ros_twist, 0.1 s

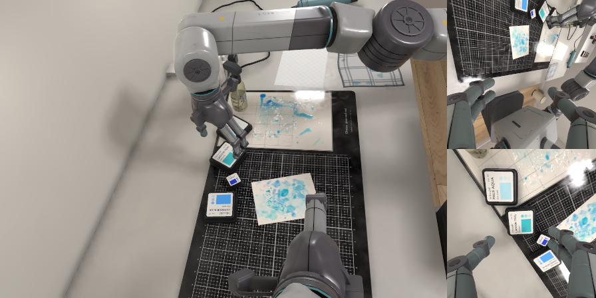R 818 -10 94, 0 0 -100, -91 42 0, 88, tips 0 -53 146, 12 52 147, -12 52 147. L 594 247 247, -10 -65 -75, 15 -76 63, 87, tips 0 53 145, 12 -52 147, -12 -52 147. Camera 623 394 652, 26 -54 -80, -96 -22 -17

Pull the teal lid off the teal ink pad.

right_twist: {linear: {x: -0.004, y: -0.002, z: -0.026}, angular: {x: 0.00, y: 0.00, z: 0.00}}
right_gripper: {position: 0.088}
right_thumb: {thumb_x: 0.000, thumb_y: 0.000, thumb_z: 0.000}
right_index: {index_x: 0.000, index_y: 0.000, index_z: 0.000}
right_middle: {middle_x: 0.000, middle_y: 0.000, middle_z: 0.000}
left_twist: {linear: {x: 0.014, y: 0.011, z: 0.002}, angular: {x: -0.14, y: -0.01, z: 0.05}}
left_gripper: {position: 0.088}
left_thumb: {thumb_x: 0.000, thumb_y: 0.000, thumb_z: 0.000}
left_index: {index_x: 0.000, index_y: 0.000, index_z: 0.000}
left_middle: {middle_x: 0.000, middle_y: 0.000, middle_z: 0.000}
